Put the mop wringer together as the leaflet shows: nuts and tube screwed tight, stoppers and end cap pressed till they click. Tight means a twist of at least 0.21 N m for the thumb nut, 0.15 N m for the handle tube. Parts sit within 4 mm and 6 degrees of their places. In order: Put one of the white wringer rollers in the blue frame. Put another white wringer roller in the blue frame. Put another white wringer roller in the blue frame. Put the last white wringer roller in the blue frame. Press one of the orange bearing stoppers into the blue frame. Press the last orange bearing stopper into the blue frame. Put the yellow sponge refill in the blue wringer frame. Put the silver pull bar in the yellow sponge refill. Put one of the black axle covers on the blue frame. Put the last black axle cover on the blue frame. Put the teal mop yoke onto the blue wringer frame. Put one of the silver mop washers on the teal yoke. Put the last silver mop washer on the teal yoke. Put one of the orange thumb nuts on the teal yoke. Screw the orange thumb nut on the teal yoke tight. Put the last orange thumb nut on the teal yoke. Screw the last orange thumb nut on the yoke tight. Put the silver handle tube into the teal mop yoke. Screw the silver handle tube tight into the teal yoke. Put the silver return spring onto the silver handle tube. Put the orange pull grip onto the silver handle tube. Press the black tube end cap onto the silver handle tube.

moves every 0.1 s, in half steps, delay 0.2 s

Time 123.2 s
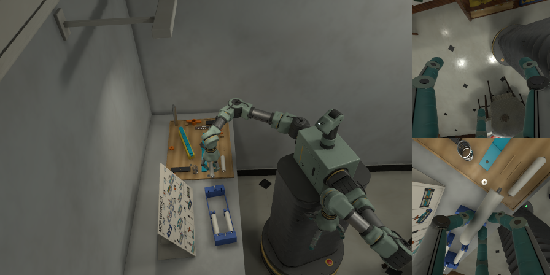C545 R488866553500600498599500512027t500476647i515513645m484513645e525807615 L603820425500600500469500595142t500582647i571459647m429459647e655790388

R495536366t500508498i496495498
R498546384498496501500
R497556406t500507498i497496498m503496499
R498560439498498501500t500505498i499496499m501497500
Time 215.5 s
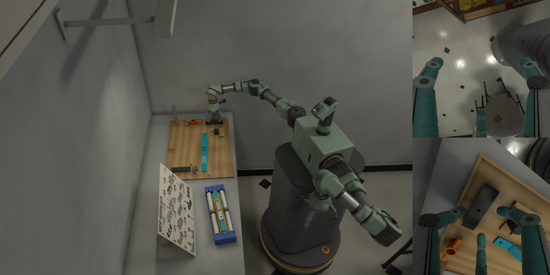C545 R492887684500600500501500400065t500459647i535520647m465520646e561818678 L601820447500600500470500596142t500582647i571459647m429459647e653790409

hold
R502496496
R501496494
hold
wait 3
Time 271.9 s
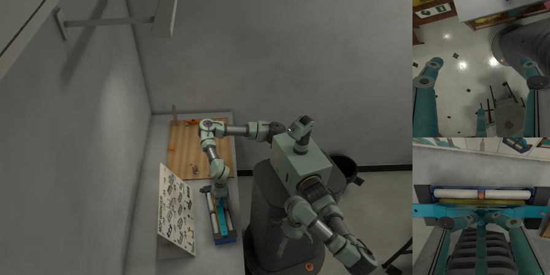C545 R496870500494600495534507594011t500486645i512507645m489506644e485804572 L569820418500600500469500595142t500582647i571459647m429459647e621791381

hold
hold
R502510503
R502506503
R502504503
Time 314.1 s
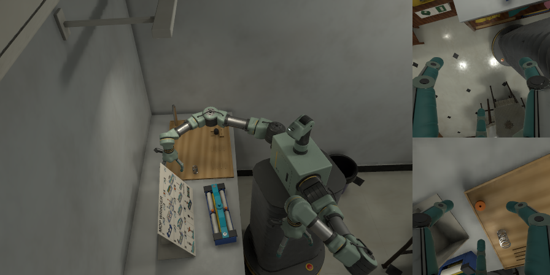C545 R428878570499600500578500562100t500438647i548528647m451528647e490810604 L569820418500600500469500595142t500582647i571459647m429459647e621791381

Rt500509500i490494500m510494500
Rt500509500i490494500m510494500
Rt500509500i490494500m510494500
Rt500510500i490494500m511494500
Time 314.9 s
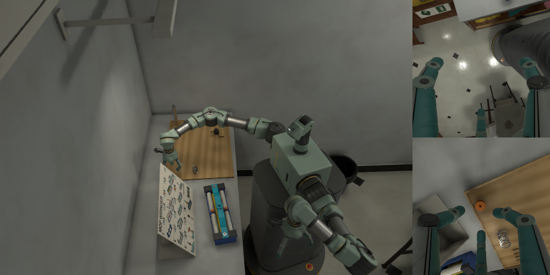C545 R428878570499600500578500562053t500462647i528516647m472517647e490810604 L569820418500600500469500595142t500582647i571459647m429459647e621791381

Rt500505498i490494497m510494497
Rt500502500i499499500m502499500
Rt500508498i495497498m505497498
R503508501t500501501i505503502m495503502
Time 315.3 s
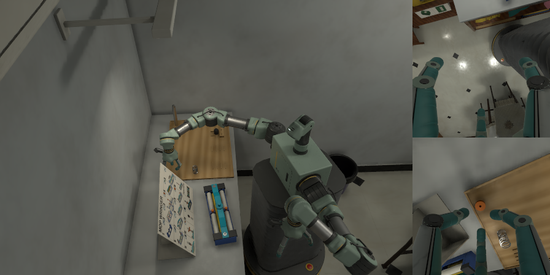C545 R428878570499600500578500562039t500468646i521512645m478512645e490810604 L569820418500600500469500595142t500582647i571459647m429459647e621791381

R503528501t500500501
R501546502499500498500m495503501
R501556502i502501500m498501500
R499558503
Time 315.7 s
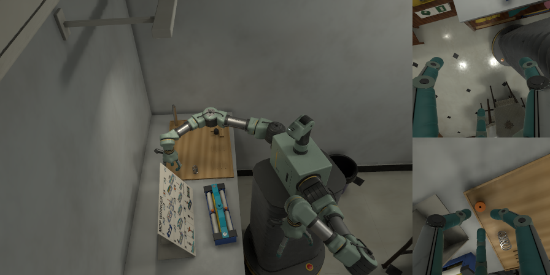C545 R428881570500600500578500562042t500470647i525514647m475514647e490811604 L570820418500600500469500595142t500582647i571459647m429459647e621791381

R502560503
R502556503
R501548502
R501534502
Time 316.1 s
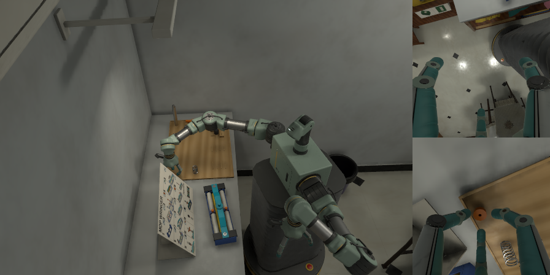C545 R428892570500600500578500562044t500470647i526515646m474515646e490818602 L569820418500600500469500595142t500582647i571459647m429459647e621791381

hold
hold
hold
Rt500509500i493496500m507496500
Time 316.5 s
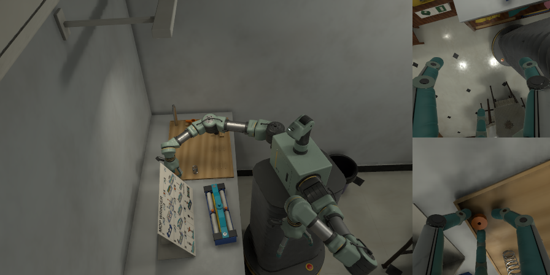C545 R428897570500600500578500562044t500470647i526515646m474515646e489821601 L569820418500600500469500595142t500582647i571459647m429459647e621791381

Rt500503499i497498499m503498499
Rt500508498i491495497m510495497
Rt500512495i485491493m515491493
Rt500513495i485491493m516491493
Ri488493495
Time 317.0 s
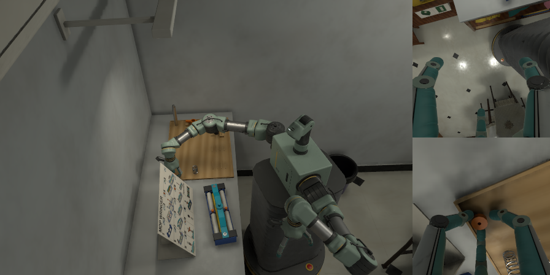C545 R428897570500600500578500562028t500477645i519511645m481511645e489821601 L569820418500600500469500595142t500582647i571459647m429459647e621791381

R503494501t500510496m511494495
R503490501
R503482501
R503474501m511493495
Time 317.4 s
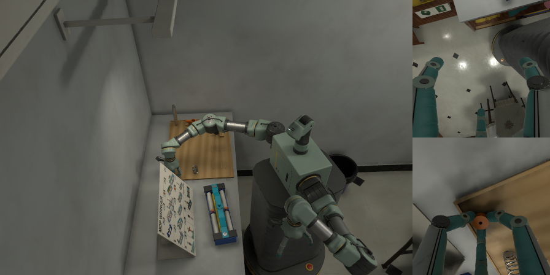C545 R428897570500600500578500562023t500479645i517510644m484510644e489821601 L569820418500600500469500595142t500582647i571459647m429459647e621791381

R503466501
R503458501
R501452502
R501446502
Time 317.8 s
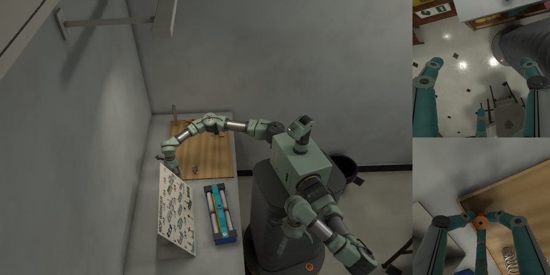C545 R428893570500600500578500562023t500479645i516510644m484510645e490818602 L569820418500600500469500595142t500582647i571459647m429459647e621791381

R504456502
hold
R504488502
hold
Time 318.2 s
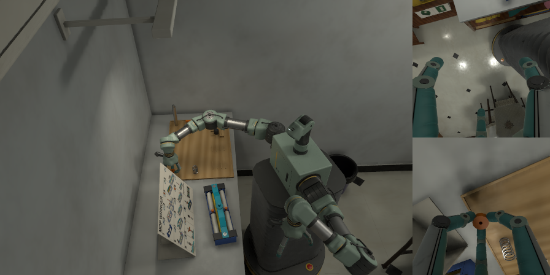C545 R428885570500600500578500562023t500479645i516510644m484510645e490814603 L569820418500600500469500595142t500582647i571459647m429459647e621791381

hold
hold
R504464499
R508430494
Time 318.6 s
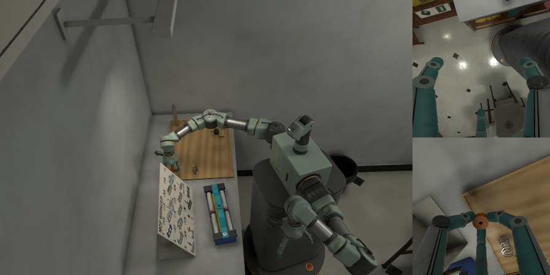C545 R428884570500600500578500562023t500479645i516510644m484510645e490814603 L569820418500600500469500595142t500582647i571459647m429459647e621791381

R527400482
R548390468
R572398450
R591412438i490492495m511492494
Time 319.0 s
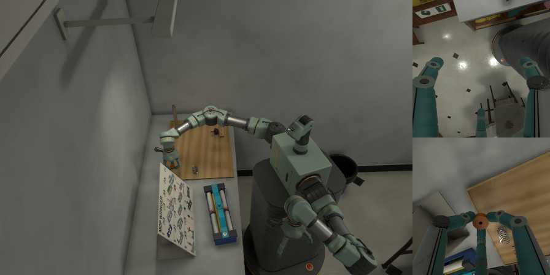C545 R432871567500600500578500562023t500479645i516510644m484510645e491806605 L569820418500600500469500595142t500582647i571459647m429459647e621791381

R603432427
R610446420499496498500
R612456416501482497500
R614462412501464497500
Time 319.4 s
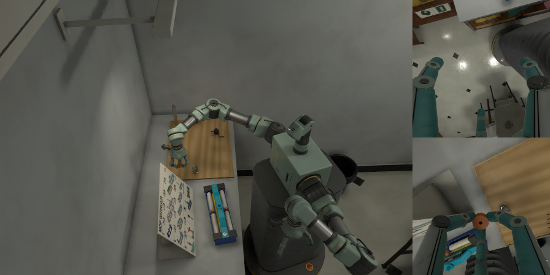C545 R445859557500600500578501562023t500479645i517509644m484509645e494799609 L570820418500600500469500595142t500582647i571459647m429459647e621791381

R612466409500440500500
R610472405500422500500
R607476400499406498500
R601480395499396498500
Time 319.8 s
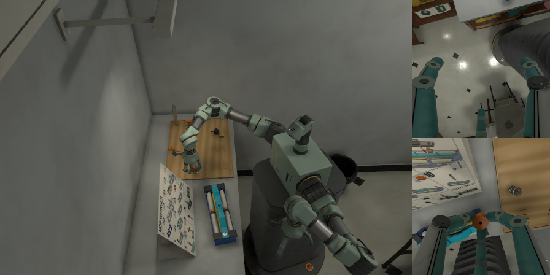C545 R466852540499600500557500582023t500479645i517509644m484509645e494794605 L569820418500600500469500595142t500582647i571459647m429459647e621791381

R595488389499386498500
R588494384499378498500
R580502378499372498500
R572508373500370500500
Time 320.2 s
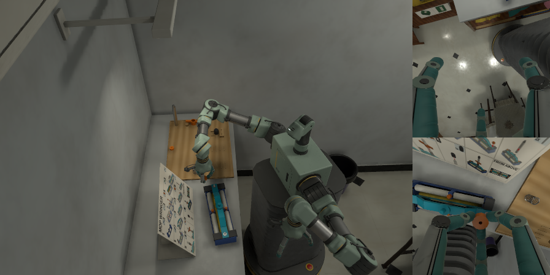C545 R482850521500600500495500600023t500479645i517509644m484509645e490789591 L569820418500600500469500595142t500582647i571459647m429459647e621791381

R562514370500366500500
R556518367500366500500
R549524367499366498500
R543530366497370499500
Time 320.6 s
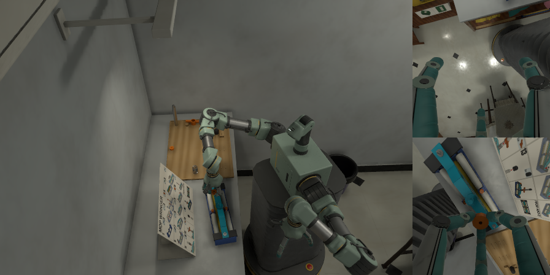C545 R493852499500600501426499568023t500479645i517509644m484509645e489787568 L570820418500600500469500595142t500582647i571459647m429459647e621791381

R537536368497374499500
R534540374497380499500
R530548389497388499500
R524554410498396501500
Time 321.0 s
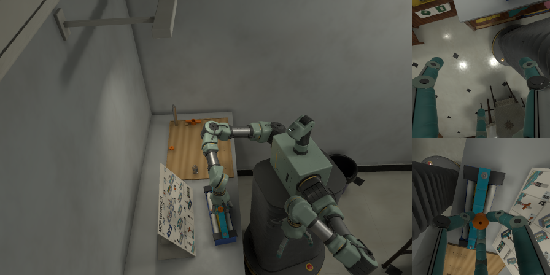C545 R499858476500600501400500500023t500479645i517509644m484509645e493789545 L570820418500600500469500595142t500582647i571459647m429459647e621791381

R517558438498410501500
R510556465498424501500
R504540485498450501500
hold
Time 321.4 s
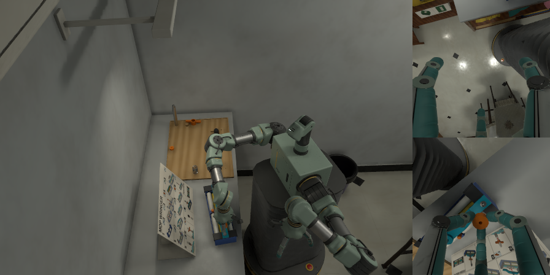C545 R502868463500600501415500447023t500479645i517509644m484509645e496795532 L570820418500600500469500595142t500582647i571459647m429459647e621790381

R501504502500490500500
hold
hold
Ri490492494m510492494
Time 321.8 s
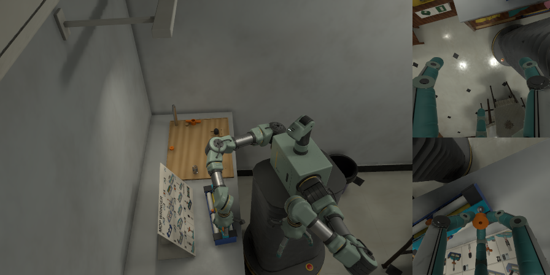C545 R502871462500600500422500438023t500479645i517509644m484509645e496797530 L569820418500600500469500595142t500582647i571459647m429459647e621790381

hold
hold
hold
R501496504
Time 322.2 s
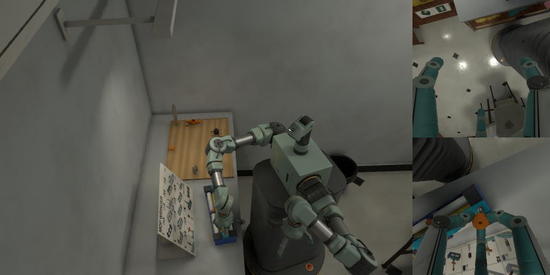C545 R502871462500600501422500437023t500479645i517509644m484509644e496797530 L570820418500600500469500595142t500582647i571459647m429459647e621790381

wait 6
R501512502497500499500
R501526502
R502532503
R502526503
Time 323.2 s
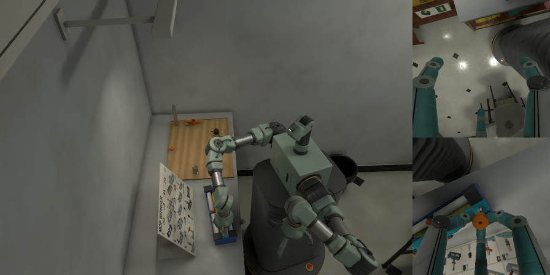C545 R502872462500600500422500437023t500479645i517509644m484509644e496798531 L570820418500600500469500595142t500582647i571459647m429459647e621790381

R501516502
R501512502
R502508503
R502508503
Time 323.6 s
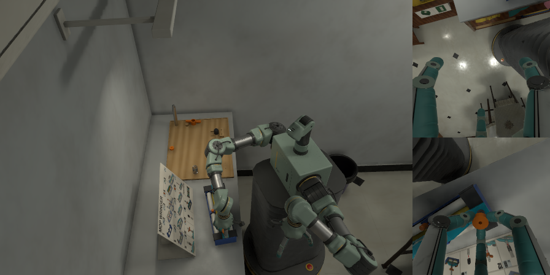C545 R502876462500600500422500437023t500479645i517509644m484509644e496800531 L569820418500600500469500595142t500582647i571459647m429459647e621790381

hold
hold
hold
hold
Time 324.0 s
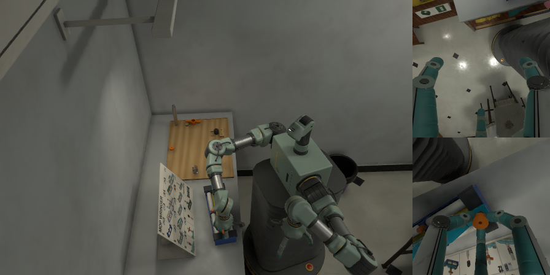C545 R502878462500600500422500437023t500479645i517509644m484509644e495801530 L570820418500600500469500595142t500582647i571459647m429459647e621790381

R502502503i491492495m509492495
R502506503
R502508503
R501506502500508500500
R501502502500550500500
